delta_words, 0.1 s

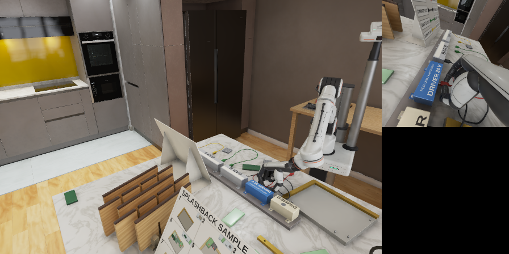R 339 768 950, -31 94 -13, -47 -4 88, 0, tips 23 51 154, 26 80 157, 9 64 88, -14 62 79, -31 60 72. Base. Camera 795, -2 40 92, 100 4 0

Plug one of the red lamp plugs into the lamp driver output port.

R left 3 near 2 tipaway 0 open 1t504516493i503484491m500500500r500500499l501500499 B500500500
